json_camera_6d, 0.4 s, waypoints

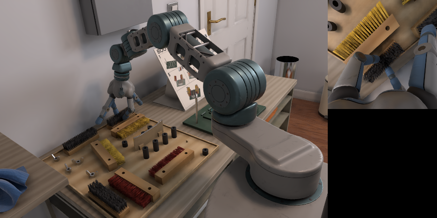R -179 22 1126, -9 89 45, -79 -34 51, 27, tips 0 -23 157, 120 0 141, 0 23 157, -120 0 141. Base. Camera 584, -8 -88 -47
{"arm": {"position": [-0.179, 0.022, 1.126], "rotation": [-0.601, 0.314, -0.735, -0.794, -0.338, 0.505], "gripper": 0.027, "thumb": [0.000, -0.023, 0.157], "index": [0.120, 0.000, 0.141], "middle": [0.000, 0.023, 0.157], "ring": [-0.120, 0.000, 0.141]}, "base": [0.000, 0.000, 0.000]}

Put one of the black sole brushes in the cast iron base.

{"arm": {"position": [-0.173, -0.003, 1.112], "rotation": [-0.573, 0.321, -0.754, -0.814, -0.323, 0.482], "gripper": 0.012, "thumb": [0.000, -0.009, 0.151], "index": [0.109, 0.000, 0.150], "middle": [0.000, 0.002, 0.147], "ring": [-0.109, 0.000, 0.150]}, "base": [0.000, 0.000, 0.000]}
